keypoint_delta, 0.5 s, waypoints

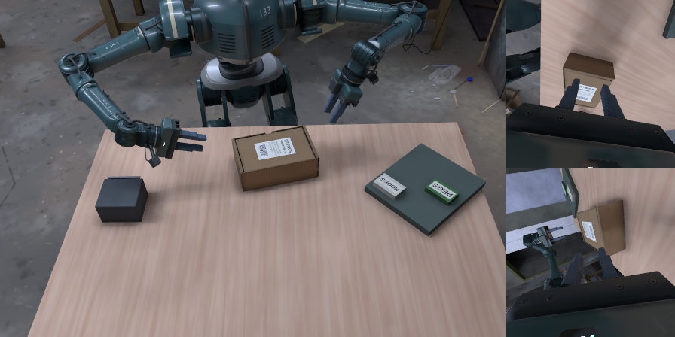R -213 950 1024, 90 40 18, -39 92 -7, 30. L 172 937 1109, -40 91 -8, 20 0 -98, 40. Base. Camera 1896, -5 72 69, 100 6 0

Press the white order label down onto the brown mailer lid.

R500500500 L518498503500499501500499501
